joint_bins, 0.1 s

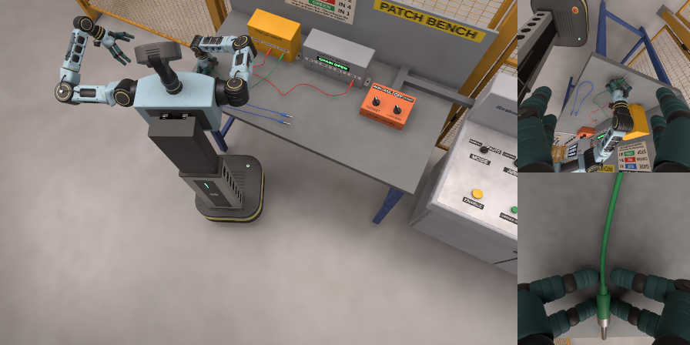R joints 76 6 -106 74 81 -69 -83, 455 23 894, 0 0 -100, -90 44 0, 10, tips 19 -13 109, 19 14 109, -19 13 110, -19 -14 109. L joints -31 83 52 113 122 -97 -151, 365 333 1203, 2 -52 -85, 100 4 0, 112, tips 19 66 131, 19 -66 131, -19 -66 131, -19 66 131. Torso joints 814. Base. Camera -737 -539 2659, 32 13 -94, 6 -99 -12

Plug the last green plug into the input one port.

128 128 128 128 128 128 128 3 128 129 128 128 127 128 128 131 127 128 125 127 128 128 128 128 128 128 128 255 128 128 128 128 128 128 128 128 128 128 128 128 128 128 128 128
